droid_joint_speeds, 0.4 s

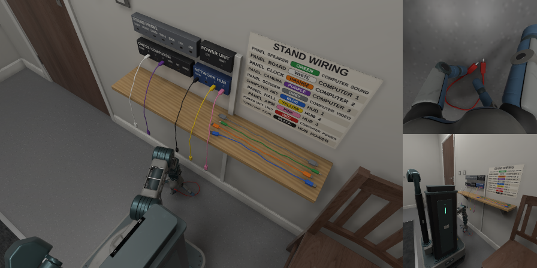R joints 88 -20 75 93 0 11 11, 199 -494 34, 0 0 -100, 18 -98 0, 24, tips 0 -21 157, 124 0 138, 0 22 157, -124 0 139. Torso joints 26. Base. Camera -399 66 1693, 35 -50 -80, -82 -58 0

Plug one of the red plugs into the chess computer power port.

[0.00, 0.00, 0.00, 0.00, 0.00, 0.00, 0.00, 0.94, 0.000, 0.015, -0.007, -0.004, 0.000, 0.003, 0.000, -0.029, -0.011, 0.005, 0.000, 0.007, 0.000, 0.000, 0.000, 0.000]
